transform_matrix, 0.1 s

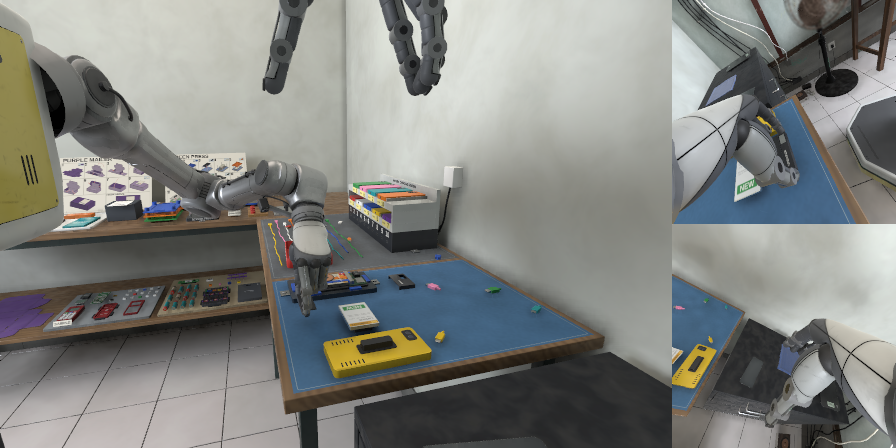R 514 -68 409, 0 0 -100, 100 0 0, 104, tips 9 -10 133, 25 112 135, 7 113 135, -11 113 131. L 446 220 60, -11 -4 -99, -26 97 -1, 41, tips 12 -12 134, 16 -90 135, 7 -49 68, -11 -47 60. Base. Camera 491 -381 364, 4 97 -25, 100 -4 -2
right matrix: 0.000 1.000 -0.002 0.514 1.000 0.000 -0.003 -0.068 -0.003 -0.002 -1.000 0.409; gripper: 0.104; thumb: 0.009 -0.010 0.133; index: 0.025 0.112 0.135; middle: 0.007 0.113 0.135; ring: -0.011 0.113 0.131
left matrix: -0.960 -0.259 -0.106 0.446 -0.256 0.966 -0.042 0.220 0.113 -0.013 -0.993 0.060; gripper: 0.041; thumb: 0.012 -0.012 0.134; index: 0.016 -0.090 0.135; middle: 0.007 -0.049 0.068; ring: -0.011 -0.047 0.060
base: 0.000 0.000 0.000

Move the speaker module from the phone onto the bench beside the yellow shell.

right matrix: 0.000 1.000 -0.001 0.515 1.000 0.000 -0.002 -0.068 -0.002 -0.001 -1.000 0.409
left matrix: -0.960 -0.259 -0.102 0.448 -0.255 0.966 -0.047 0.188 0.111 -0.019 -0.994 0.035; gripper: 0.026; thumb: 0.014 -0.034 0.131; index: 0.018 -0.068 0.132; middle: 0.007 -0.048 0.068; ring: -0.011 -0.046 0.060
